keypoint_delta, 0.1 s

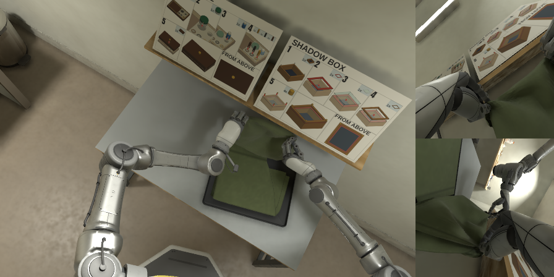R 429 1270 447, 12 27 96, -99 -8 15, 0, tips 18 49 132, 18 62 136, 5 57 134, -11 54 131. L 236 1269 538, 40 58 72, -28 82 -50, 0, tips 18 -49 132, 25 -62 136, 6 -60 135, -11 -55 131. Base. Camera 2322, 7 94 34, 100 -8 0

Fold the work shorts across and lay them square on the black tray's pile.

R500500500500499500500499500t503525487i503478491m500494497r500501500 L500500500t503475487i497520491m500508496r500500500 B500500500
